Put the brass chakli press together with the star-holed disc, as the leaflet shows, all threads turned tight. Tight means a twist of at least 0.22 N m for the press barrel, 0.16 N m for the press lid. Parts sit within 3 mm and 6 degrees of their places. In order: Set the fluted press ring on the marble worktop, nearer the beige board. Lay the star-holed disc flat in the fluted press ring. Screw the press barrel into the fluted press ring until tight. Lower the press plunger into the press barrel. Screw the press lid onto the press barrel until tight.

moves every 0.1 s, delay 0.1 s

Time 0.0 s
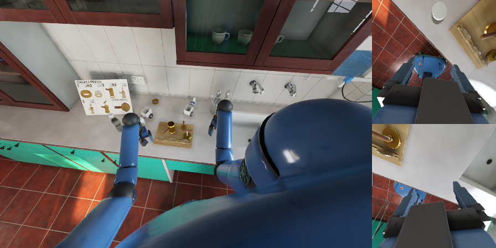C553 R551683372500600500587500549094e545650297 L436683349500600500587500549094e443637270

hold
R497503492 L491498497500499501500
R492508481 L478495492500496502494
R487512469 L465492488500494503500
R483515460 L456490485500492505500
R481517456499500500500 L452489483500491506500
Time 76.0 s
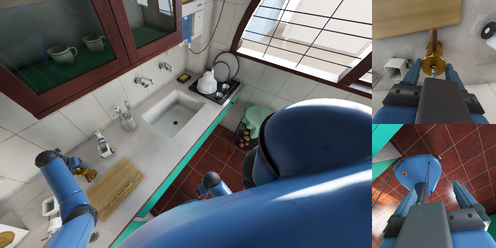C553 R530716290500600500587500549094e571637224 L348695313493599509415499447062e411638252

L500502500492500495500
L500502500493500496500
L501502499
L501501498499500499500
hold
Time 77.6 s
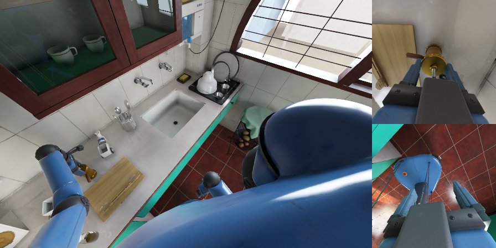C553 R530716290500600500587500549094e571637224 L347696313499600500439499580062e405633258

L501504500499559499500
L501504500499559500500
L501504500499558500500
L501504500499558500500
L501504500499559500500
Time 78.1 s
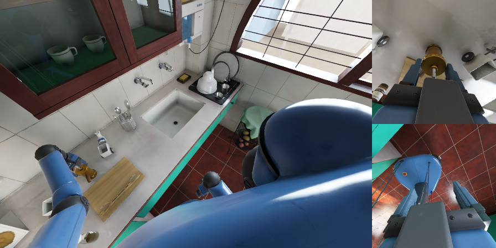C553 R530716290500600500587500549094e571637224 L347696313500600501545499589062e405633258

L501504500499559500500
L501504499499559501500
L501504499499559501500
L501504499500558501500
L501504499500558501500
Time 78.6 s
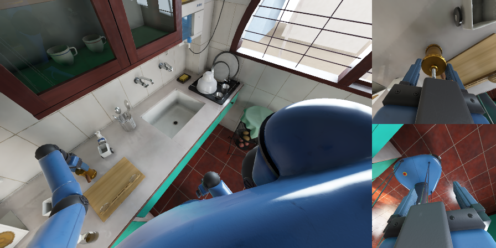C553 R530716290500600500587500549094e571637224 L347696314501600500600499498062e404632258

L501504499500559501500
L501504499500559501500
L500504498501559501500
L500504498501559500500
L500504499501558500500
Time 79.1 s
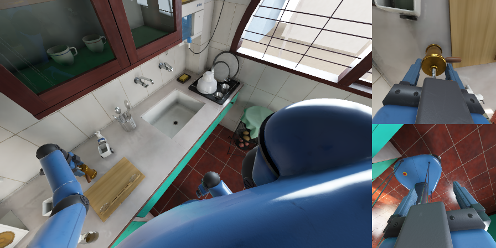C553 R530716290500600500587500549094e571637224 L348696313500600500542499409062e405632258

L500502499501558500500
L500501499501555500521
L499501499501535500500
hold
hold
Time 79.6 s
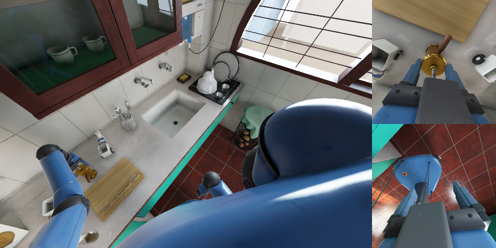C553 R530716290500600500587500549094e571637224 L348696313500600500450499413063e406633258

hold
L501500500500500500500
L501499500500496500500
L500498500500475500500
L499497501500453500500
